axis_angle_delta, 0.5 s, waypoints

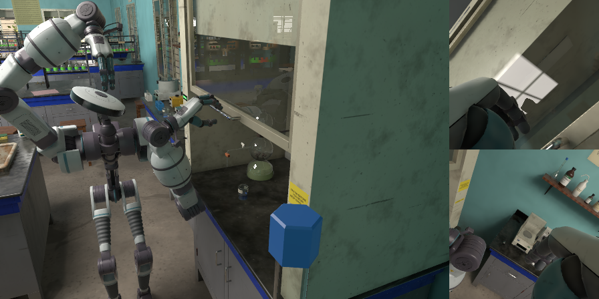R 509 10 705, 0 0 -100, 100 0 0, 119, tips 21 -14 152, 30 130 154, 6 130 155. L 601 390 567, -24 92 -31, -1 -32 -95, 38, tips 21 -29 153, 30 -87 155, 6 -87 154. Camera 1796 -61 918, -86 35 -37, 38 92 0

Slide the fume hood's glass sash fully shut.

right position: 0.0 0.0 0.0
left position: -1.3 5.1 -1.7; rotation: -0.80 -0.20 -0.56 9.3; gripper: 2.8; thumb: 0.0 -0.4 0.0; index: 0.0 0.4 0.0; middle: 0.0 0.4 0.0
